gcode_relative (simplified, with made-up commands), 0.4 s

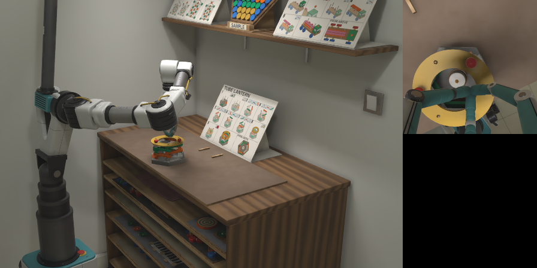R 446 -296 141, 0 0 -100, -90 -44 0, 0, tips 0 -4 199, 6 4 199, -4 4 200. Base. Camera -819 -2055 863, 60 73 -32, 77 -63 0

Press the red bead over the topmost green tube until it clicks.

G91 G1 X19.8 Y-12.8 Z-16.0
M100 (middle) -1.2 0.9 0.1
